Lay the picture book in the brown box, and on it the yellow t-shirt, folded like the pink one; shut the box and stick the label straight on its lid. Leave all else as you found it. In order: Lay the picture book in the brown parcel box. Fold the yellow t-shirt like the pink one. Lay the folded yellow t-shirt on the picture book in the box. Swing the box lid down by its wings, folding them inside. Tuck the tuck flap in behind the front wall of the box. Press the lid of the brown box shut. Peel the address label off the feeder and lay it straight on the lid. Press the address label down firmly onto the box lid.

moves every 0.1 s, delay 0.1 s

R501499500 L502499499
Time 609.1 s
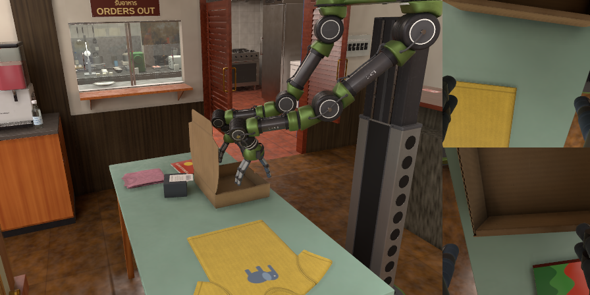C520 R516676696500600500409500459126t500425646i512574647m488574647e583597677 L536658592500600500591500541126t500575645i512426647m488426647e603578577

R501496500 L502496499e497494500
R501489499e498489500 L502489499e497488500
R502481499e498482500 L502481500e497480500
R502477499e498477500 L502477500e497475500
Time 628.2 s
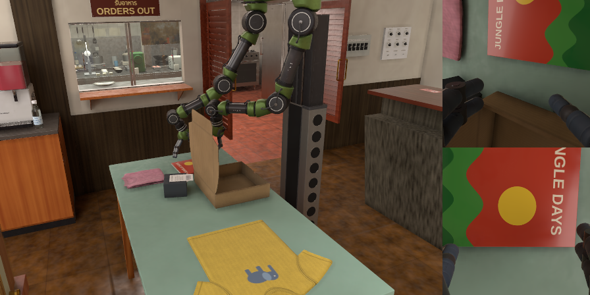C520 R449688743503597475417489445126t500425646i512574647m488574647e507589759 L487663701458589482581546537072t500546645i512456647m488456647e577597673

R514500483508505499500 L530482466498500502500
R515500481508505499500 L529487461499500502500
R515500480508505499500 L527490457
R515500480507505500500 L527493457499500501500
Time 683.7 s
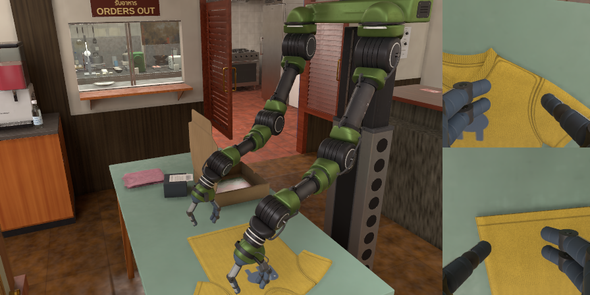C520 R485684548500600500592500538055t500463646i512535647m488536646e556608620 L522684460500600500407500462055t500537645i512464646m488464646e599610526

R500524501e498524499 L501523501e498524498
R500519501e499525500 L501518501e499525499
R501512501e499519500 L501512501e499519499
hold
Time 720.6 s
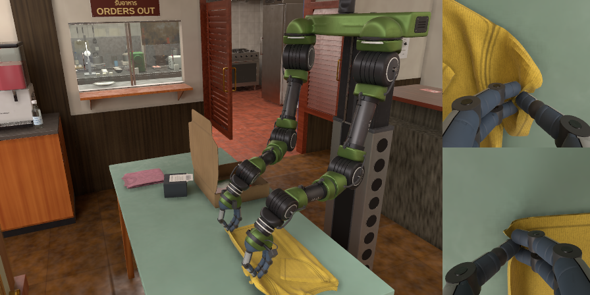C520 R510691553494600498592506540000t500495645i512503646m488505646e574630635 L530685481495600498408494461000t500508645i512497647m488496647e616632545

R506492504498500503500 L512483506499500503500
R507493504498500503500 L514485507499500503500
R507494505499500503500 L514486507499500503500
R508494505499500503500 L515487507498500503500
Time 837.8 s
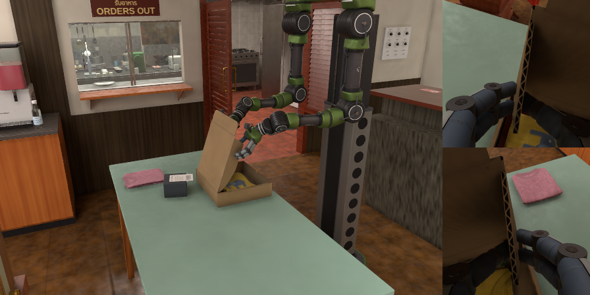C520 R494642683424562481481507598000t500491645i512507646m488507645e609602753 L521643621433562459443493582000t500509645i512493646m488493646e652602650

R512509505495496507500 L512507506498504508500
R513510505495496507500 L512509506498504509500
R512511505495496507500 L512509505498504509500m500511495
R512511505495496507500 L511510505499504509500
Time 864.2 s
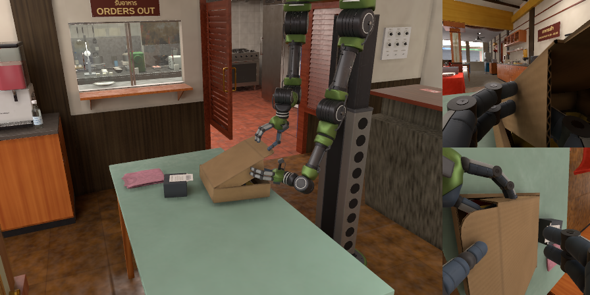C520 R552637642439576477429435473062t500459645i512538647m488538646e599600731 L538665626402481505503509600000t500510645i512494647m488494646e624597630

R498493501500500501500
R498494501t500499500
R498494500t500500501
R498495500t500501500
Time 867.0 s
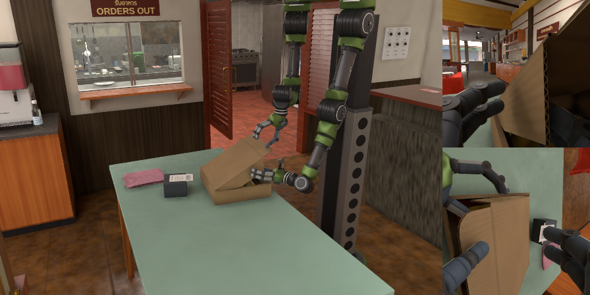C520 R550634642438575477430433473060t500461646i512538647m488538646e598599730 L539666626402483506505509600024t500521645i512480646m488480646e626598631

L508506503501503495500
L509507503501503494500
L509506503500503493500
L509507504501503493500
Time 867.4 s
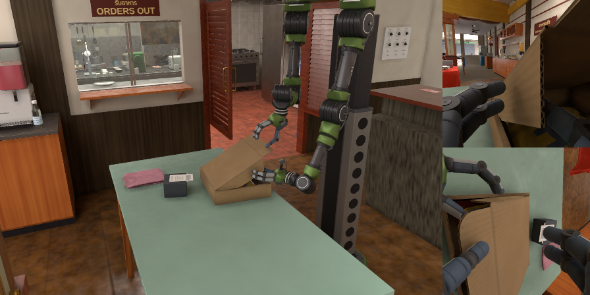C520 R550634642438575477430433473060t500461646i512538647m488538646e598599730 L541668627401488509508507599024t500521645i512480646m488480646e629599634

L509507504501503493500
L509507503501503494500
L508507503501503494500
L508507503501503493500
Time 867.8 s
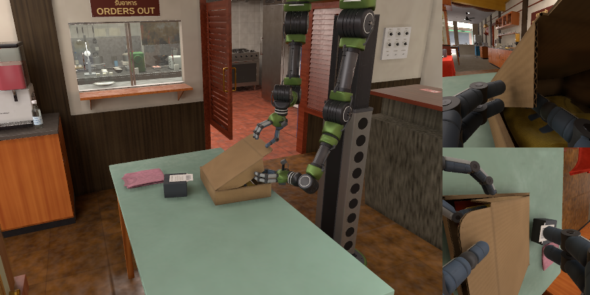C520 R550634642438575477430433473060t500461646i512538647m488538646e598599730 L544671628401496513512505599024t500521645i512480646m488480646e633600636

L509507504501503493500
L509507503500503493500
L509507503500503494500
L508507503501503494500
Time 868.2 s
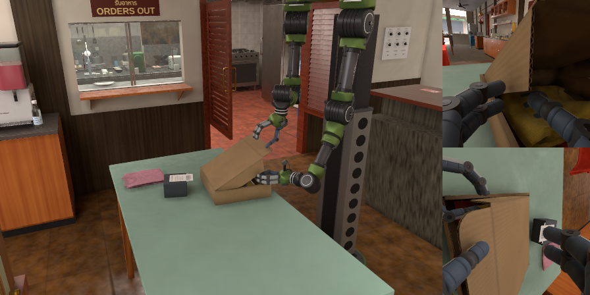C520 R550634642438575477430433473060t500461646i512538647m488538646e598599730 L547674629401504516516503599024t500521645i512480646m488480646e635600638

L508506503501503494500
L507506503501503494500
L506505503500502495500
L505503503500502497500
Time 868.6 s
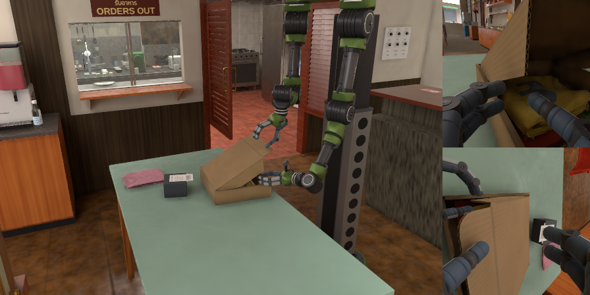C520 R550634642438575477430433473060t500461646i512538647m488538646e598599730 L550676630403511520520501598024t500521645i512480646m488480646e637601638

L503501502500501498500
hold
L501500501
hold
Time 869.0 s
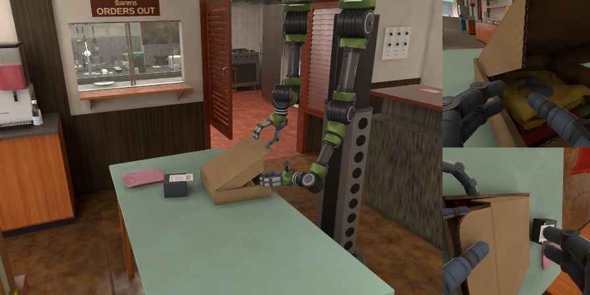C520 R550634642438575477430433473060t500461646i512538647m488538646e598599730 L551677630403513521521500598024t500521645i512480646m488480646e637601639

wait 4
L500500501
hold
hold
hold
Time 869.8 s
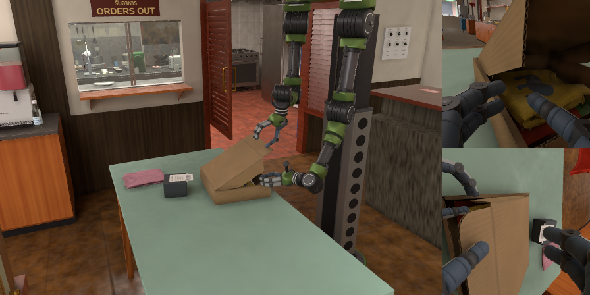C520 R550634642438575477430433473060t500461646i512538647m488538646e598599730 L550677630403513521521500598024t500521645i512480646m488480646e637601638

L500499502
L499499503
L499499505
L499499506
L498499507
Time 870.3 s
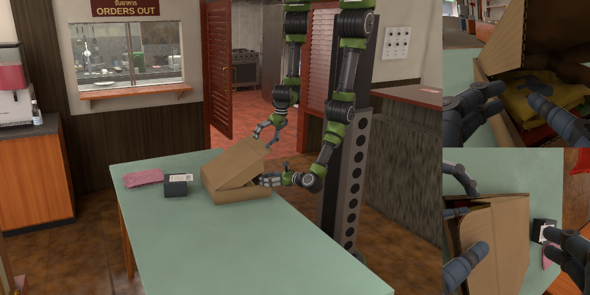C520 R550634642438575477430433473060t500461646i512538647m488538646e598599730 L550677631403513521521500598024t500521645i512480646m488480646e637601639

L498500508
L498500509
L498500509
L498499508
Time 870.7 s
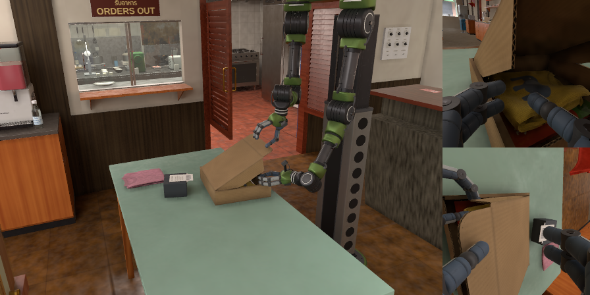C520 R550634642438575477430433473060t500461646i512538647m488538646e598599730 L549677633403513521521500598024t500521645i512480646m488480646e637601640

L498499507
L498499506
L499500505
hold
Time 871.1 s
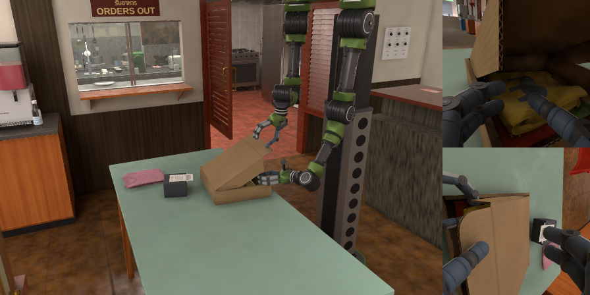C520 R550634642438575477430433473060t500461646i512538647m488538646e598599730 L548677635403513521521500598024t500521645i512480646m488480646e638601641

hold
L500499501
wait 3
L501500501500499499500
L501501501
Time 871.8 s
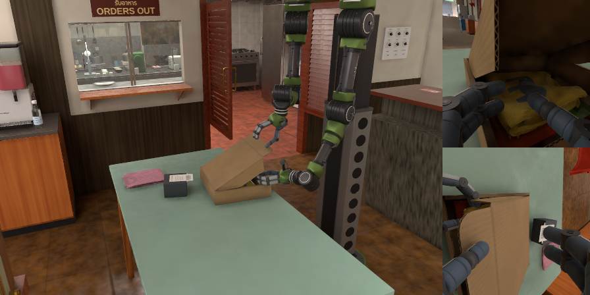C520 R550634642438575477430433473060t500461646i512538647m488538646e598599730 L548678636403514521521500598024t500521645i512480646m488480646e638601641

L501501502
L500501502
L500501501
L500501501
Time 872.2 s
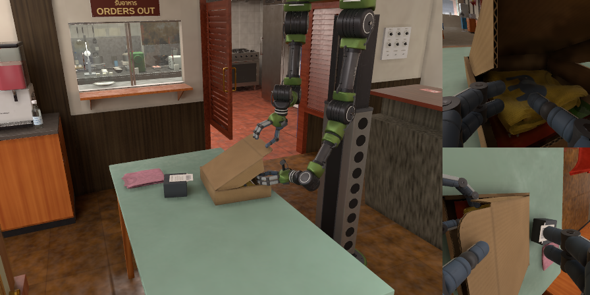C520 R550634642438575477430433473060t500461646i512538647m488538646e598599730 L548678636403514520520500598024t500521645i512480646m488480646e638601641

L501501501
L501502501
hold
L501501501
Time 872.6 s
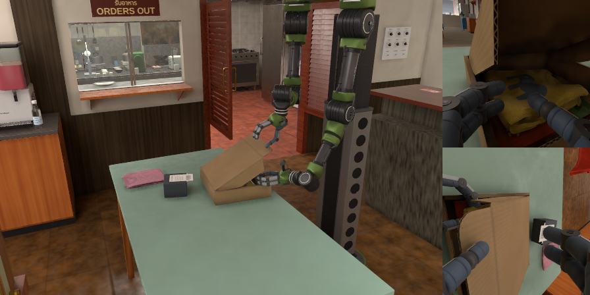C520 R550634642438575477430433473060t500461646i512538647m488538646e598599730 L548679636403514520520500598024t500521645i512480646m488480646e637601640

L501501501
L501502501
hold
L500502501m500500501
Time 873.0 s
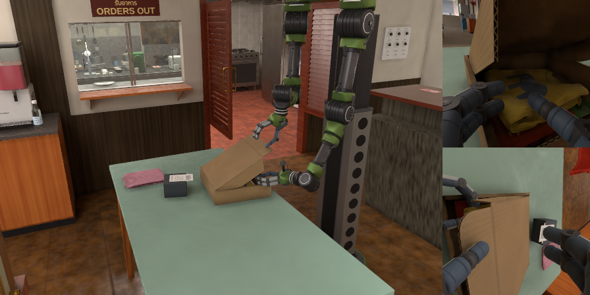C520 R550634642438575477430433473060t500461646i512538647m488538646e598599730 L548679636403514520520500598024t500521645i512480646m488480646e636601639

L500503502
L500499501500500500500
L501499501
hold
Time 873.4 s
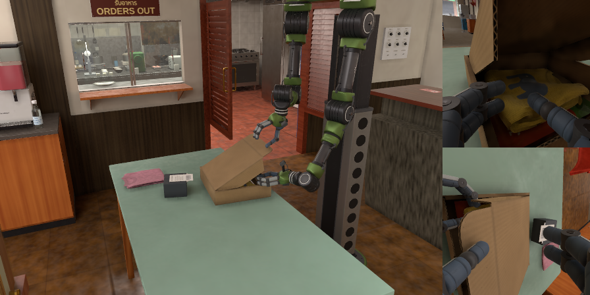C520 R550634642438575477430433473060t500461646i512538647m488538646e598599730 L548679636403514520520501598024t500521645i512480646m488480647e636601640

hold
hold
hold
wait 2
R502500500500501500500
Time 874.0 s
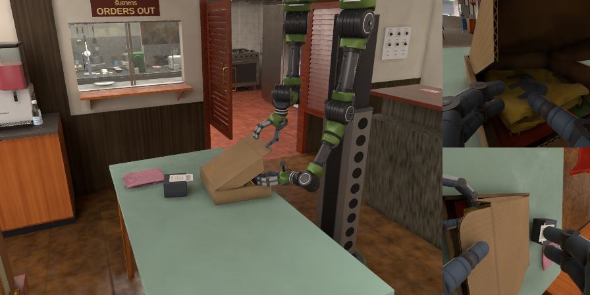C520 R550634642438575477430433473060t500461646i512538647m488538646e598599730 L548679636403514520520500598024t500521645i512480646m488480647e636601640

R503501499500502500500 L500501501m500499499
R504502499
R504503500499502500500 L501502501
R504504501
